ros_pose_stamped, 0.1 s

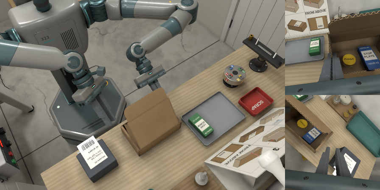R 635 5 178, 58 11 -81, 54 -79 29, 17. L 657 249 88, 84 4 -53, 5 -100 0, 2. Base. Camera 1053 -74 983, -47 25 -85, 52 85 -4
right_pose: {position: {x: 0.6349, y: 0.0051, z: 0.1784}, orientation: {x: 0.895, y: 0.319, z: 0.307, w: 0.050}}
right_gripper: {position: 0.0168}
left_pose: {position: {x: 0.6565, y: 0.2493, z: 0.0882}, orientation: {x: -0.875, y: -0.020, z: -0.483, w: 0.013}}
left_gripper: {position: 0.0019}
base: {forward: 0.0000, left: 0.0000, turn_left: 0.000}

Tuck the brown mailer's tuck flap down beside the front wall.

right_pose: {position: {x: 0.6548, y: 0.0101, z: 0.2139}, orientation: {x: 0.861, y: 0.424, z: 0.273, w: 0.072}}
left_pose: {position: {x: 0.6569, y: 0.2496, z: 0.0875}, orientation: {x: -0.877, y: -0.021, z: -0.481, w: 0.014}}
left_gripper: {position: 0.0000}
base: {forward: -0.0001, left: 0.0001, turn_left: 0.000}
